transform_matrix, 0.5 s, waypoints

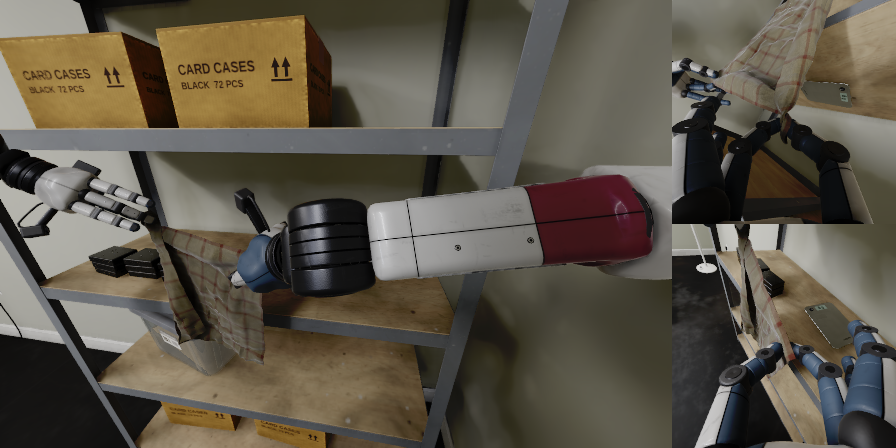R 449 257 1160, 46 75 -48, 89 -38 26, 0, tips 0 -9 146, 23 78 145, 0 8 148, -23 78 145. L 468 518 1204, 47 -68 -57, 56 73 -40, 0, tips 0 7 144, 23 -78 145, 0 -6 149, -23 -77 145. Camera 179 28 1363, 88 28 -38, 30 -95 0
right matrix: -0.014 0.887 0.461 0.449 0.546 -0.380 0.747 0.257 0.838 0.262 -0.479 1.160; gripper: 0.000; thumb: 0.000 -0.009 0.146; index: 0.023 0.078 0.145; middle: 0.000 0.008 0.148; ring: -0.023 0.078 0.145
left matrix: -0.685 0.558 0.469 0.468 0.128 0.725 -0.676 0.518 -0.717 -0.403 -0.568 1.204; gripper: 0.000; thumb: 0.000 0.007 0.144; index: 0.023 -0.078 0.145; middle: 0.000 -0.006 0.149; ring: -0.023 -0.077 0.145

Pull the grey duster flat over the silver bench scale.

right matrix: -0.007 0.882 0.472 0.455 0.605 -0.372 0.704 0.261 0.797 0.290 -0.531 1.189; thumb: 0.000 0.023 0.125; index: 0.023 0.079 0.144; middle: 0.000 -0.038 0.113; ring: -0.023 0.079 0.144
left matrix: -0.710 0.483 0.513 0.481 0.047 0.759 -0.650 0.537 -0.703 -0.437 -0.561 1.189; thumb: 0.000 -0.021 0.126; middle: 0.000 0.039 0.113; ring: -0.023 -0.078 0.145
